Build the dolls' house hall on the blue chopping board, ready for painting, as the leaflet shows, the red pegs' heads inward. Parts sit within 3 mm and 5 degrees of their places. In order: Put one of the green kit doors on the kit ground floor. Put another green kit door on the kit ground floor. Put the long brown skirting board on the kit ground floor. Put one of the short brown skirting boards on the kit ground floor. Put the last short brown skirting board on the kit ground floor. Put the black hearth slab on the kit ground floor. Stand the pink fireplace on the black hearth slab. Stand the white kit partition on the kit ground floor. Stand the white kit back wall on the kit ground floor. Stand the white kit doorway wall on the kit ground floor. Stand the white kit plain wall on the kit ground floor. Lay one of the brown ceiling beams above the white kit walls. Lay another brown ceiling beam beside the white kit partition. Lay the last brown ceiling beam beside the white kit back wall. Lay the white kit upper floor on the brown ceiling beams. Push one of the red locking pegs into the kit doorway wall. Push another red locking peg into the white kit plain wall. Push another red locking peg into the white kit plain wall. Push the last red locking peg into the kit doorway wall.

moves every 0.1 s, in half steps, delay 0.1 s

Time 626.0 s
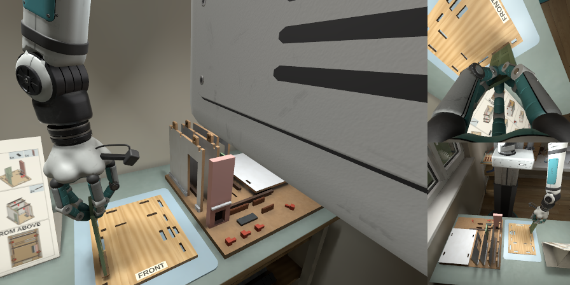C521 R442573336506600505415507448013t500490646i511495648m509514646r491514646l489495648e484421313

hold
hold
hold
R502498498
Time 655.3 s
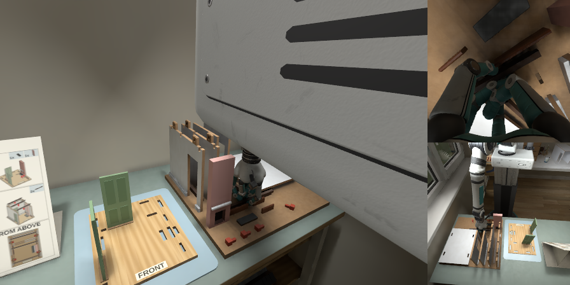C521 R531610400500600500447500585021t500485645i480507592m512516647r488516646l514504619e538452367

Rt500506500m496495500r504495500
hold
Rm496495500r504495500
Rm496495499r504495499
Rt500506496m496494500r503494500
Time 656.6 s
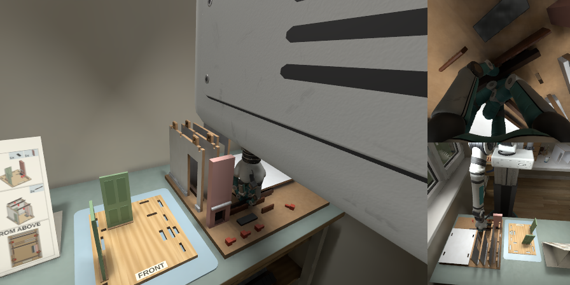C521 R531610400500600500447500585007t500487644i480507592m507508648r493508648l514504619e538451367

R502474498
R502462498
R503460496
R511470494
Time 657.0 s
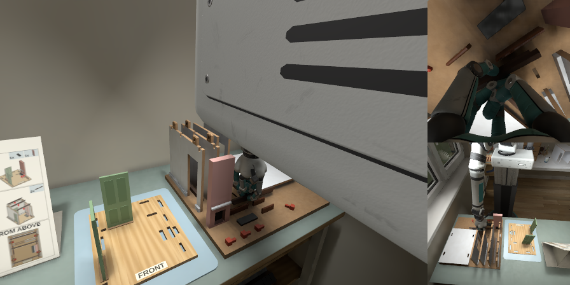C521 R531605400500600500447500585007t500487644i480507592m507508648r493508648l514504619e538447366

R521484488
R537492478
R553496469
R562498463
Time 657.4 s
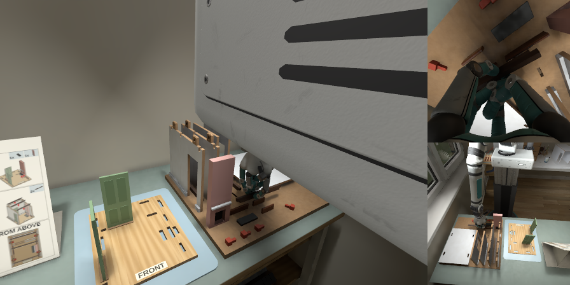C521 R537601397500600500447500585007t500487644i480507592m507508648r493508648l514504619e541442365

R569498460
R569498458
R565500459
R553500467
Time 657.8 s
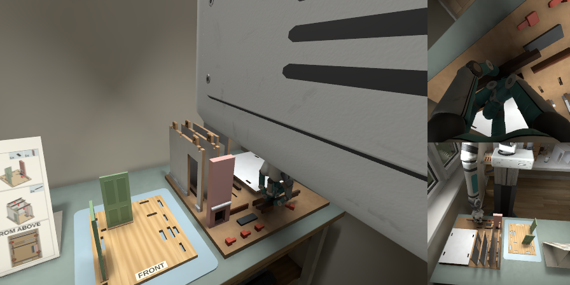C521 R552601388500600500447500585007t500487644i480507592m507508648r493508648l514504619e551440366

R541500475
R525510486
R512522490
R505530495
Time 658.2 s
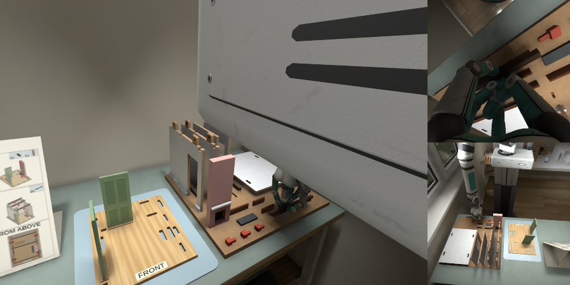C521 R559603384500600500447500585007t500487644i480507592m507508648r493508648l514504619e558440366

R500532498
R500524500
R500516498
hold
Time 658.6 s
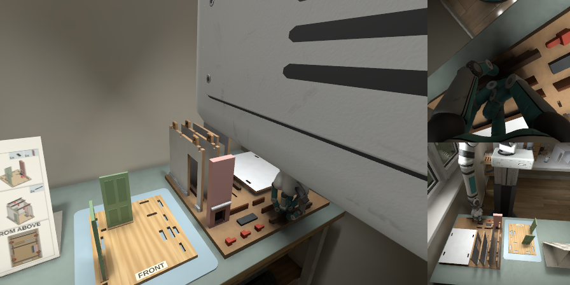C521 R559610384500600500447500585007t500486644i480507592m507508648r493508648l514504619e559447367

hold
R500498498
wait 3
Rt500489502m503506501r497506501
hold
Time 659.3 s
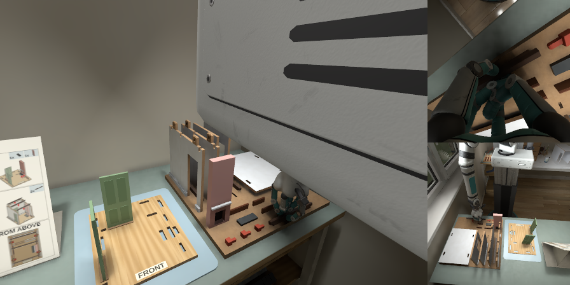C521 R559610384500600500447500585007t500486644i480507592m507508648r493508648l514504619e559447367

Rt500489502m503506501r497506501
Rt500499499m504506500r497506500
Rt500506497m504505500r496506500
Rt500509496m502503499r496505500
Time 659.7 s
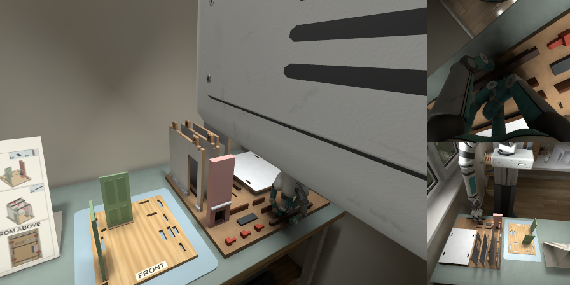C521 R559610384500600500447500585023t500475646i480507592m510514649r490514649l514504619e559447367

Rt500508496m500500499r499501499
Rt500506497r500499498
Rt500499503m500500499
Rt500496505
